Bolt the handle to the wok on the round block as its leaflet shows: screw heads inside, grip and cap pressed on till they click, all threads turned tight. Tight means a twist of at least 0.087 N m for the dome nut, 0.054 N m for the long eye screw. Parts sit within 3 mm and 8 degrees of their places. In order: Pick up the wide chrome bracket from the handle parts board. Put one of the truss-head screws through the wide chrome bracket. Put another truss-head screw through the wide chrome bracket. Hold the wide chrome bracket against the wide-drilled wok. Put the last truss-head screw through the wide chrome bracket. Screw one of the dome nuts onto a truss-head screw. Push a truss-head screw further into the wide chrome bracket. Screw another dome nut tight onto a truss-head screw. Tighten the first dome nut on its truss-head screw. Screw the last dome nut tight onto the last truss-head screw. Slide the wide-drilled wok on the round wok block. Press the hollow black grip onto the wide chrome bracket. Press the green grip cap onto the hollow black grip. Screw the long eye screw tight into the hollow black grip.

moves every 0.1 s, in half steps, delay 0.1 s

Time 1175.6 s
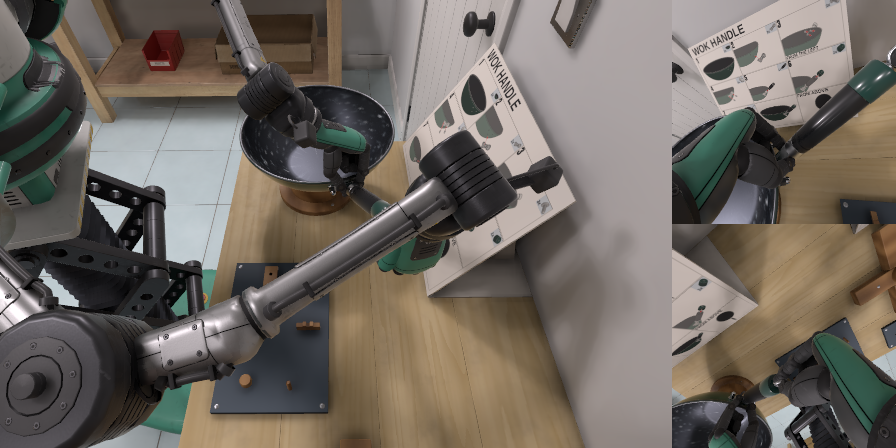C552 R520608335472552581502585447000t510544622i519547624m506545563r490542557l478542551e454576273 L506627369509598482408502461000t516461622i516446625m506455563r490456555l478458550e438549437

R498498501495506513500
hold
R498498501501498502500
hold
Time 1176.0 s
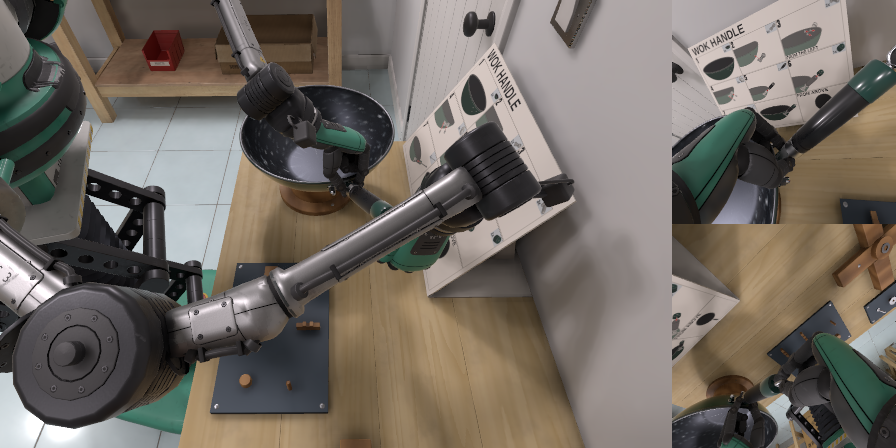C552 R520608334472552580489582443000t509544622i518547624m506545563r490542556l478542551e458576278 L506627369509598482408502461000t516461622i516446625m506455563r490456555l478458550e438549437

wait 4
Lt503469484
hold
R498498501
hold
Rt507511496i501487494m500500499
Rt503504499i500495498
Rt500499500i500501500m500500501
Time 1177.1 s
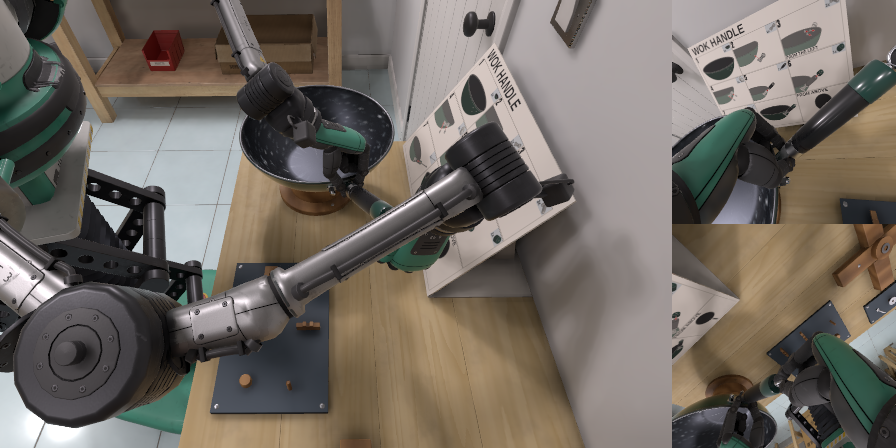C552 R519608334471552580489582443000t509544622i519547624m506545563r490542556l478542551e458576279 L506627369509598482408501461000t516462622i516446625m506455563r490456555l478458550e438549437

Rt499498500m500500501
Rt500498500i500502500
Rt501498500i500502500
Rt502494501i499507500m500500501r500500501l500500501
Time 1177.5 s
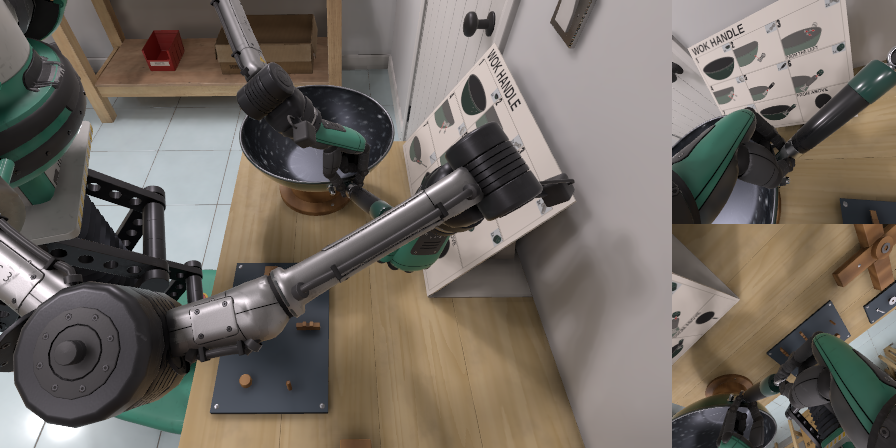C552 R519607334471552580489582443000t508542622i519549624m506545564r490542556l478542551e458575279 L506627369509598482408501461000t516462622i516446625m506455563r490456555l478458550e438549437

Rt504487502i498516501m500499505r500500503l501498503
Rt505483502i498520501m500500506r500499504l501498505
Rt504487501i497514501m500500506r500498507l500499503
Rt503493500m500501503l500500502
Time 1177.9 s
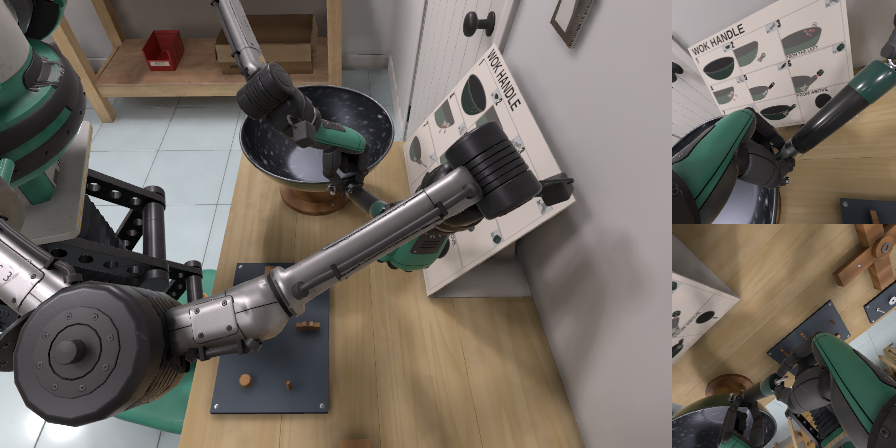C552 R519607335471552580489582443008t511531624i517563625m506544568r490542559l479540554e458576279 L506627369509598482408501461000t516462622i516446625m506455563r490456555l478458550e438549437

Rt502497500m500499504r500501503l500500502
Rr500500502
Rm500499503r500500502
Rl501500502
hold
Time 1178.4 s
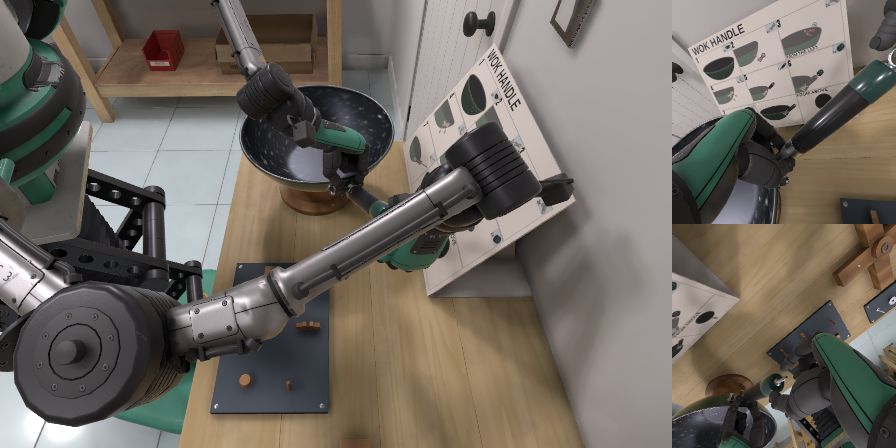C552 R519607335471552580489582443018t515523624i515570626m506543574r490541565l478540558e458576279 L506627369509598482408501461000t516462622i516446625m506455563r490456555l478458550e438549437

hold
Rl500500501
hold
Rl500499501
R502500499
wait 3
R500500500513480467500
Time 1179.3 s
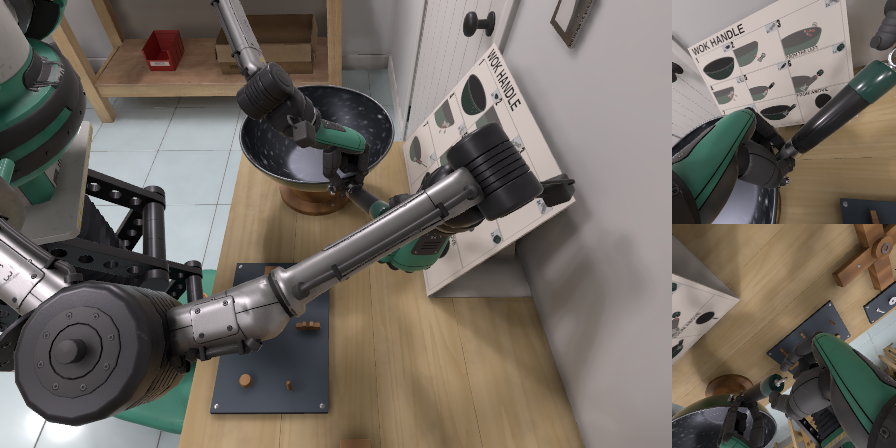C552 R520607334471552580489582443018t515523624i515570626m506543574r490541566l478539560e458575279 L506627369509598482408501461000t516462622i516446625m506455563r490456555l478458550e438549437

R500500500525458432500
R498498496530446415500
R498496496528450420500
R496496497517468447500
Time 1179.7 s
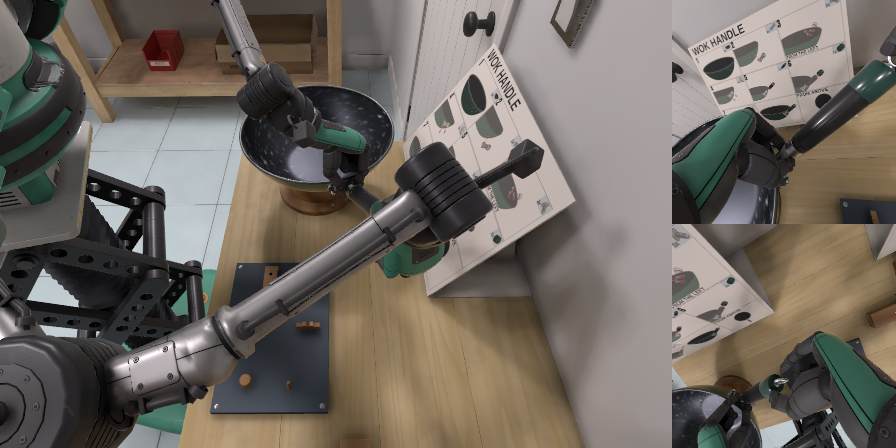C552 R519608334471551581547581465018t515523624i515570626m506543574r490541566l478539560e447576265 L506627369509598482408502461000t516462622i516446625m506455563r490456555l478458550e438549437

hold
R498498501502498495500
hold
hold
